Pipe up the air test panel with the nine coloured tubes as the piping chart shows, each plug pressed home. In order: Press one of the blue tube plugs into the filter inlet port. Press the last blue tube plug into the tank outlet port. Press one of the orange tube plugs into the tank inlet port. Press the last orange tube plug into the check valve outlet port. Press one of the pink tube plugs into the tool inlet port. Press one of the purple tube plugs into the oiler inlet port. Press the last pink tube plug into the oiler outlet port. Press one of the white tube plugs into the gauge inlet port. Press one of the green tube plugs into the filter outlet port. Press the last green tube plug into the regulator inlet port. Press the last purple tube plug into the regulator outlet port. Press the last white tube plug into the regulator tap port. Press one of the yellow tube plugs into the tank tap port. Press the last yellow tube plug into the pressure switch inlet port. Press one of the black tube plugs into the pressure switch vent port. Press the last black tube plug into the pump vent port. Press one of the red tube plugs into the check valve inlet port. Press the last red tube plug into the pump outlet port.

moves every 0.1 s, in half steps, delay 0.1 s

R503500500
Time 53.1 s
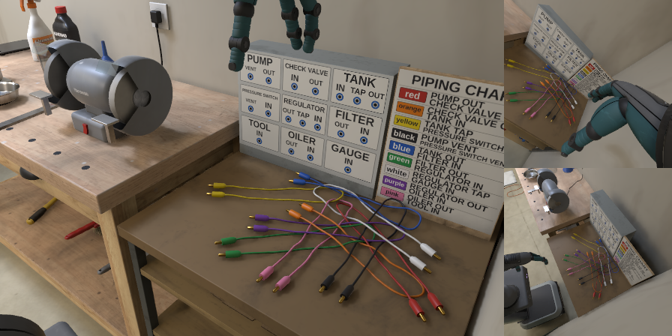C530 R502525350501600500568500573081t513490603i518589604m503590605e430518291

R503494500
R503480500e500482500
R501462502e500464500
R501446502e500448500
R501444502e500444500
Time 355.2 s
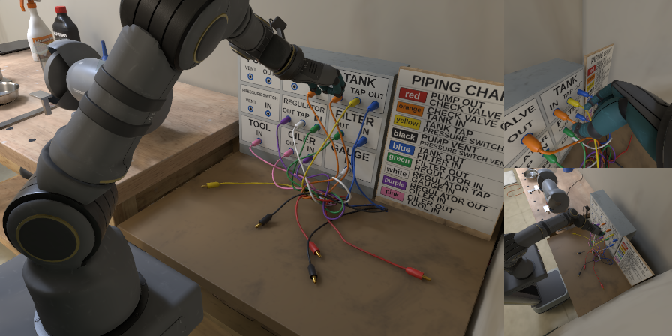C530 R531572445526573563594497465017t513518605i513560605m505536562e474514350

R411558502501418497500e483490447
R418556505500416500500e515510445
R423552506502416499500
R429548507503416501500
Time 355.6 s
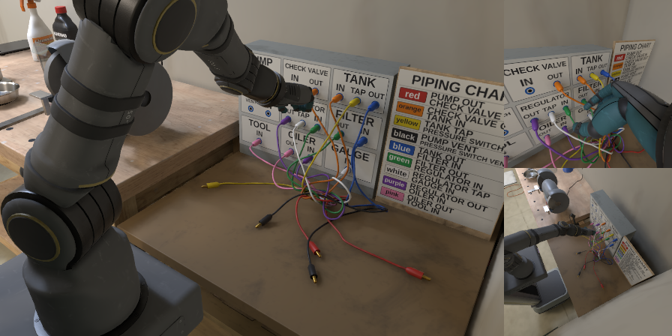C530 R517581445500573568600495505017t513519605i513560605m505536562e472513343

R433544507504416500500
R439542508504416500500
R442540509504416500500
R445540511503416501500
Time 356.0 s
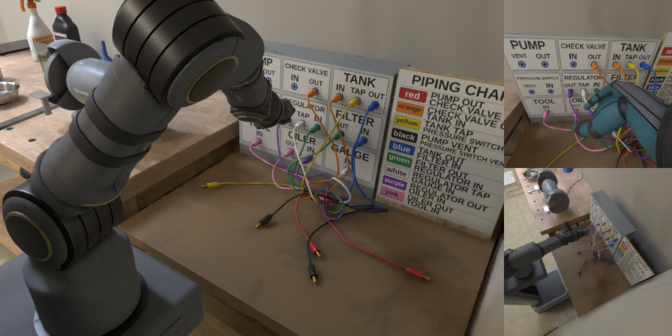C530 R503590446465572559582494556017t513519605i513560605m505536562e486523334

R446540513503416501500
R451544517503418501500
R456552521504418500500
R464566530503418501500
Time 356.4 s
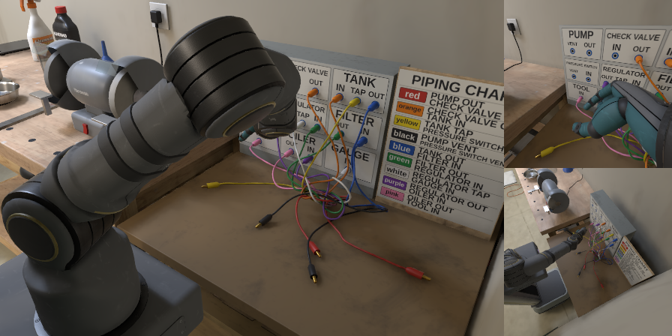C530 R493597448441572537546492588017t513519605i513560605m505536562e494532341

R472580541503418501500
R480592551501422502500
R486596556501428502500
R491586549501440502500
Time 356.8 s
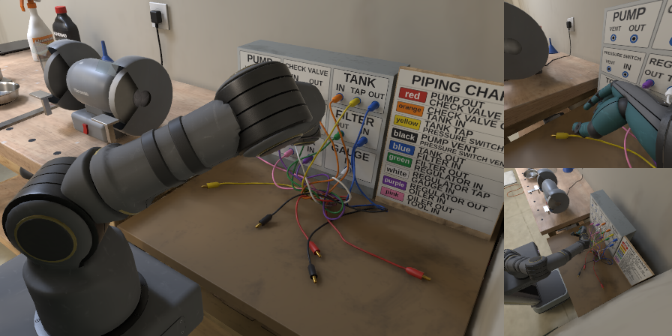C530 R488610454430571507501491600017t513519605i513560605m505536562e501550361

R493568538500454500500
R498542523500472500500
R499520510
R500506504502496499500
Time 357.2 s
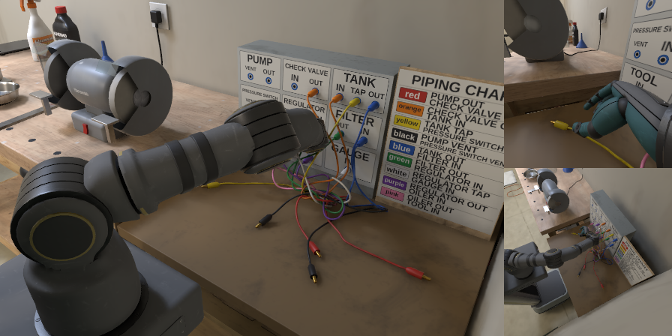C530 R486621459430570488475491596017t513519605i513560605m505536562e499563375

R500500500
hold
hold
R493504497
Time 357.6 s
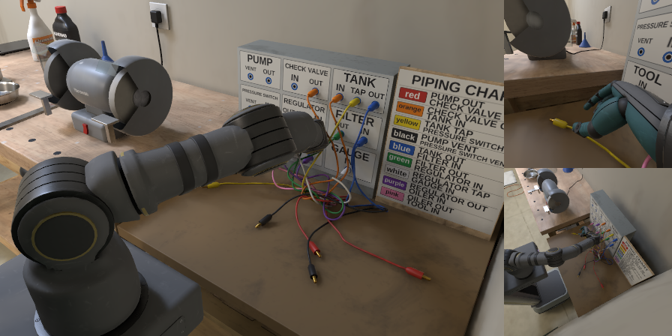C530 R486622460430570488474490596017t513519605i513560605m505536562e499563375

R483514496
R465528494
R452538492
R449544490
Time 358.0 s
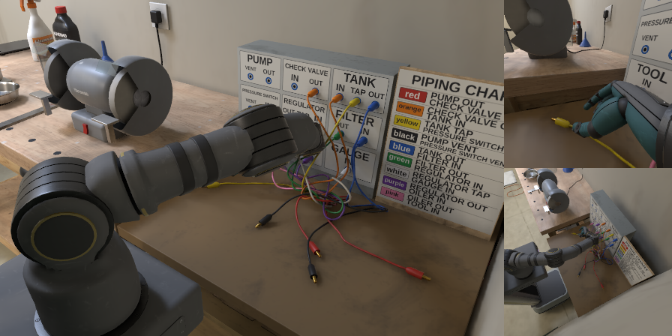C530 R483625459430570488474490596017t513519605i513560605m505536562e500563374

R451544491
R461538491
R471532492
R482522495
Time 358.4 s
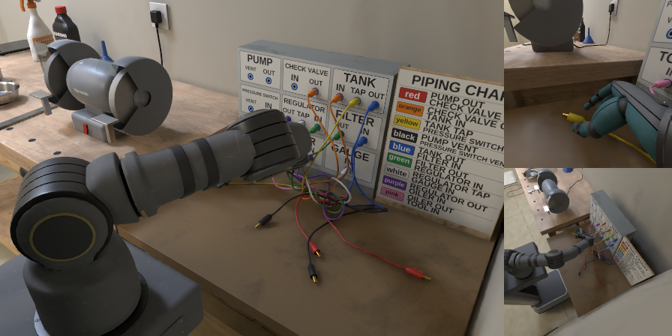C530 R475632457430570488474490596017t513519605i513560605m505536562e500564373

R491516496
hold
hold
Rt496499500
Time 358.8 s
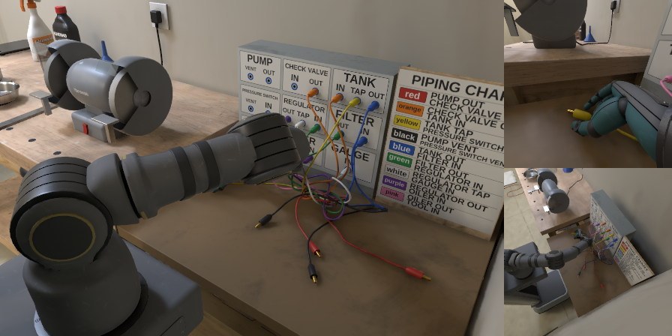C530 R474634457430570488474490596016t516520604i513560605m505536562e500565373

Rt495498500
R497504499500500500500
Rt495500500i500497500
Rt496503500i500495500
Rt497503500i500495500
Rt497503500i500495500
Rt497503500i500495500
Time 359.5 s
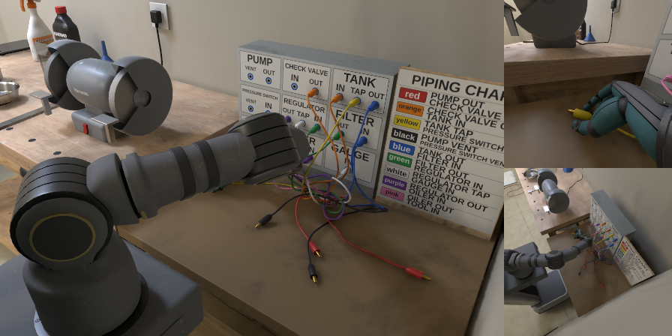C530 R473634457430570488474491596012t516522604i513556605m505536562e500565373

Rt497503500i501495500
Rt497504500i501494500
Ri501494500
Rt496504500i500494500
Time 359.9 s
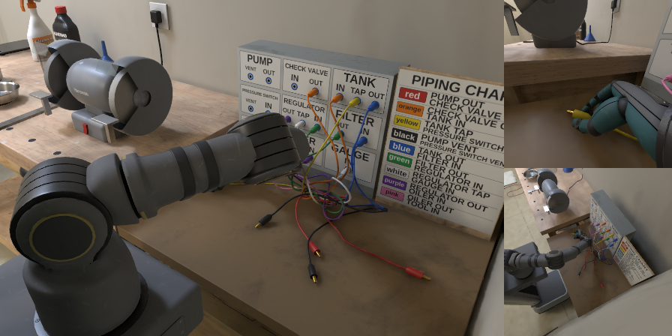C530 R473634457430570488474491596006t516524604i514550606m505536562e500565373

Rt496500500i500498500
Rt497508498i501492497m500500499
Rt498515495i503485493m500500497
Rt499521492i504481490
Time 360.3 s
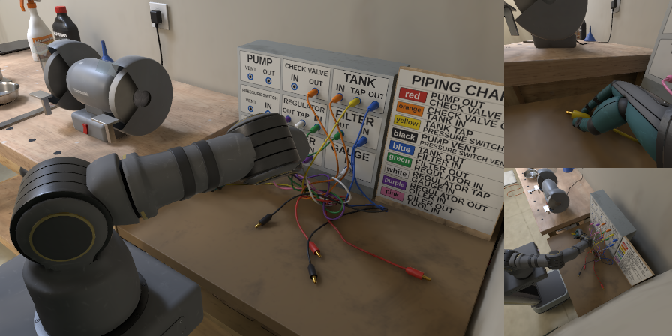C530 R473634457430570488474490596004t517525605i513547606m505536562e500565373

Ri503482491m500500497
Ri503481492m500500497
hold
Rt498519493i502480491m500500497
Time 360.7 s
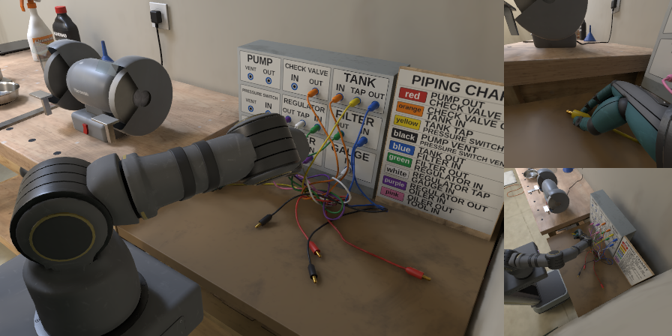C530 R473634457430570488474490596003t517527604i515547606m506536558e500565373

hold
hold
R500496500m500500498
R503488501
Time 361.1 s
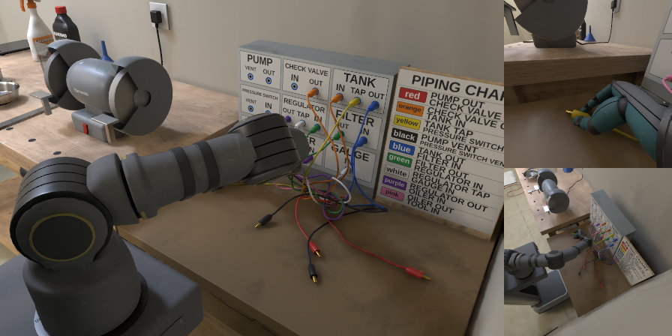C530 R473634457430570488474490596003t517527604i515547606m506536556e500565373

R507468503
R514448503500502500500t499513496i501486494m500501498
R522426505500512500500t500508498i500491496
R530410510499524498500t501508498
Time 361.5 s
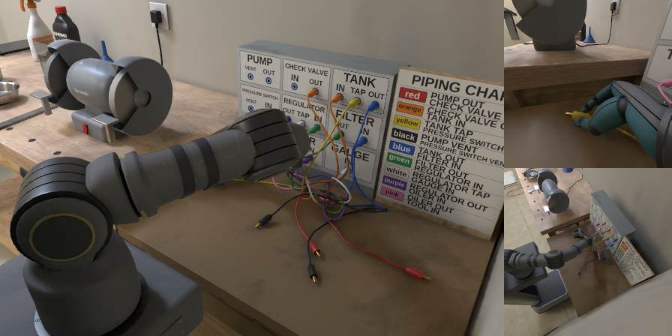C530 R474629457430570489475490596003t514526604i513547606m506537554e500560371

R538400516497542499500
R542398525496556498500t502510497
R546410532494570499500
R547422537496578498500
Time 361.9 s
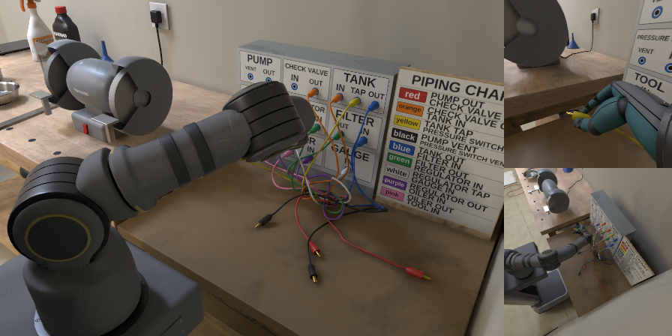C530 R481612461430571505499492600004t515525604i513547605m506537553e499546363

R545440538496582500500t501511497
R539452535497582499500t501513496i502488496
R529464531496584500500t501515495i502486495
R523472526497584499500t502517495i503484494
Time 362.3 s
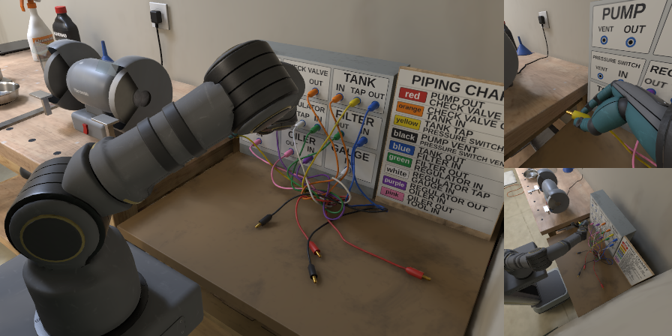C530 R488602468440572535545495589004t515526604i513547605m506537553e494535359

R516480521496584500500t502518493i503482492
R511486517496584500500t502520493i504481491
R506490513496584500500i502480490e444458542
R501492509497584499500
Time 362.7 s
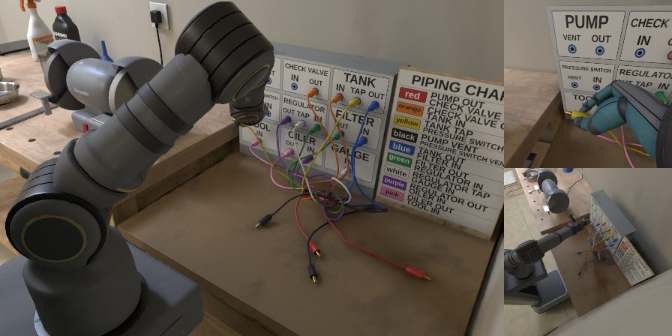C530 R492599473462573558582497557003t515527604i515547606m506537553e485526363

R500496504497584499500t502520492i503481491
R499498503498584501500
R498502501497584502500
R499502498497584502500
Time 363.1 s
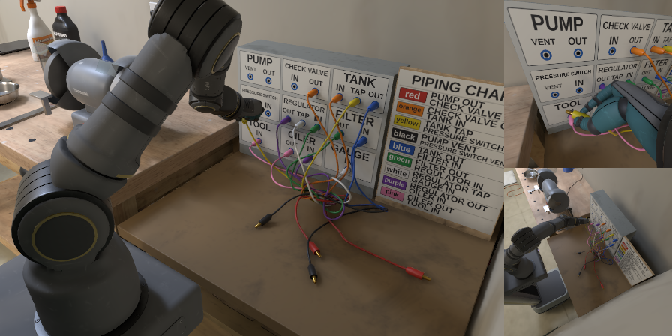C530 R493598474494573568599498512003t516527604i516547606m506537553e479524373

R501506497497584502500
R502506499498582501500e479550579
R507506503498574501500
R512506511499564503500
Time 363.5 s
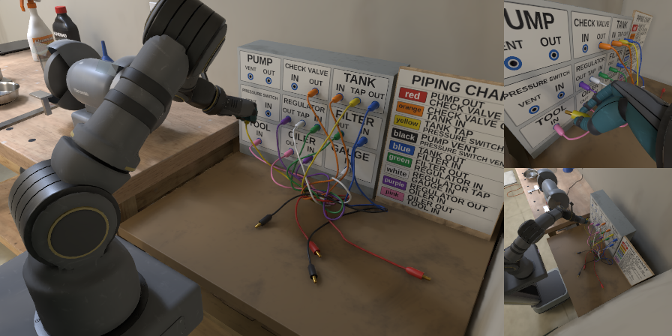C530 R495598473525574563593499464003t516527604i516547606m506537553e475531385

R519506519498546501500t503520493i501480491
R523504526498528501500
R522502524500514500500
R518500522t503516494i502483492
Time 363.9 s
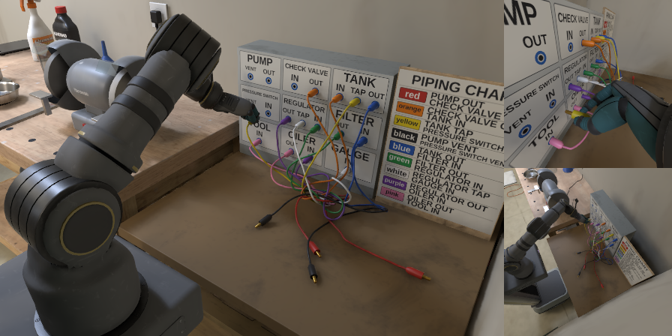C530 R498599476539575554581500441003t517527604i515547606m506537553e472539394

Rt502514495i502485494
Rt500508498i501491497
R503498501i501492497
Ri499490496
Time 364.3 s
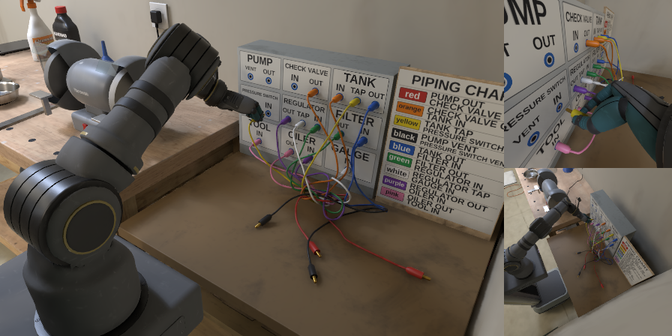C530 R500599478540574553580500440004t518526604i515547606m506537553e472541395

Rt499509497i501491496
hold
hold
hold
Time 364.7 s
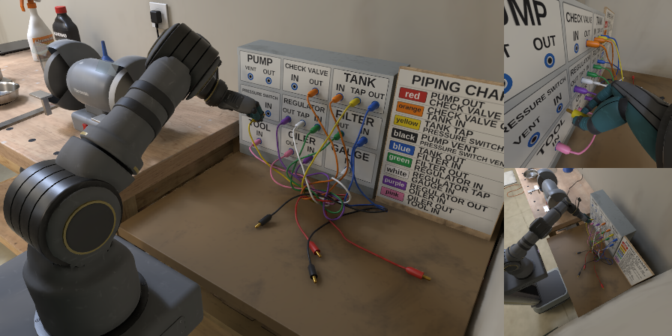C530 R500599478540574554580500440004t517526604i513547605m506537553e472541395

hold
hold
hold
hold
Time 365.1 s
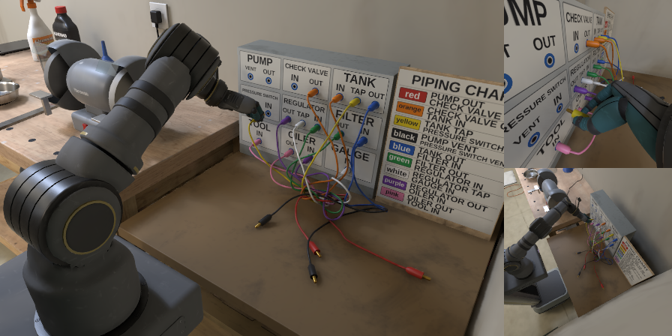C530 R500599478540574554580500440004t517526604i513547605m506537553e472541395

hold
R508498505493494504500
R514498510489488509500
R517498513489488509500
R515500512
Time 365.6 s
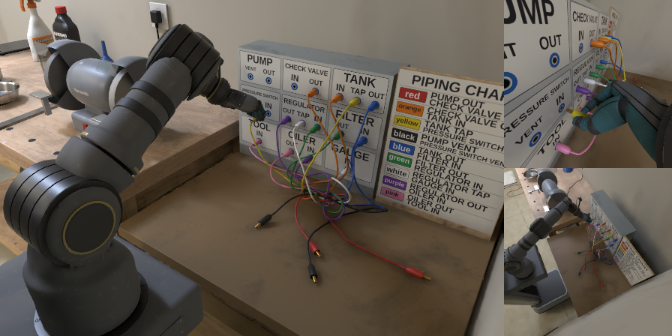C530 R501599480535578552583500444004t517526604i513547605m506537553e472541394

R511500510
R507500507
R506500506
R507502503
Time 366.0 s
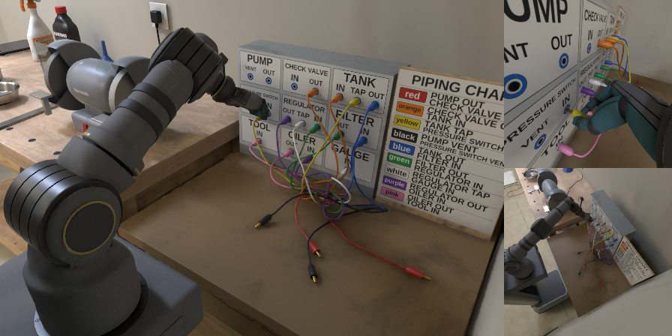C530 R503599481534579551583500445004t517526604i513547605m506537553e472542395

R505500504
R506498506
hold
hold
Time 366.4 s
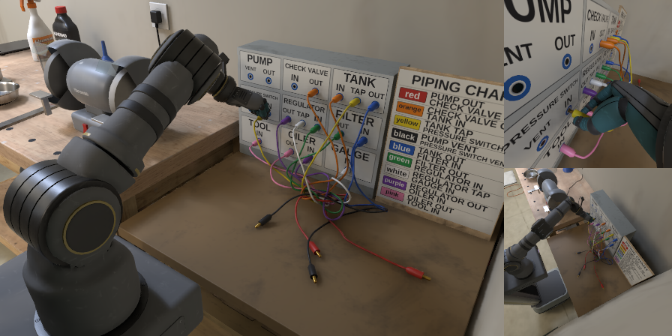C530 R503599482534579551583500445004t517526604i513548605m506537553e472543396

Rt500511497i502489497
Rt500513496i502487495
Rt500515495i503485494
Rt500516494i503482492
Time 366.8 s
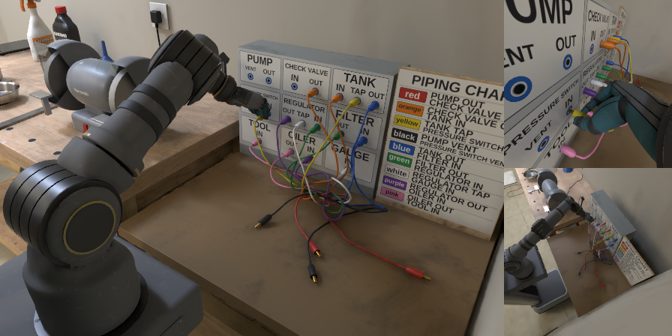C530 R503599482534579551583500445003t516527604i513548606m506537553e472543396

Rt501518493i504481491
Rt501519493i502480491
Ri501479490
Rt501516494i503483493
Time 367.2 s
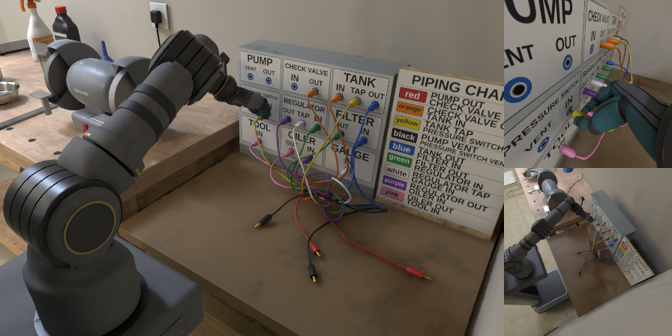C530 R503599482534579551583500445003t516527604i513547605m506537553e472543396

Rt501518493i503482492
Rt501519493i503480491
Ri502479490
Rt501518493
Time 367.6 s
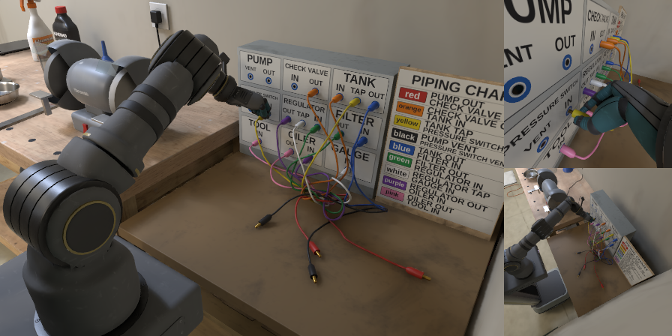C530 R503599482534579551583500444003t516528604i515548606m506537553e472543396

hold
hold
hold
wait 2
R503498505500502500500
